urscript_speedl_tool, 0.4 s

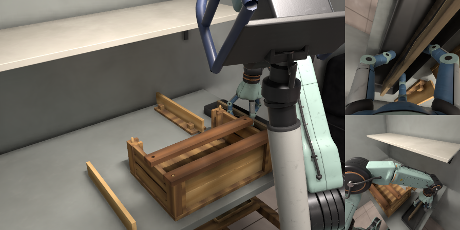R 245 648 1147, -6 100 -2, -83 -6 -55, 74, tips 0 -26 147, 47 27 147, -47 27 147. Base. Camera 687, -2 48 88, 100 4 0

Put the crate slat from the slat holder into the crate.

speedl(in_tool([-0.009, 0.008, -0.083, 0.01, -0.03, 0.00]), a=5)
rq_move(121)
set_thumb([0.000, 0.000, 0.000])
set_index([0.000, 0.000, 0.000])
set_middle([0.000, 0.000, 0.000])
set_base([0.000, 0.000, 0.000])
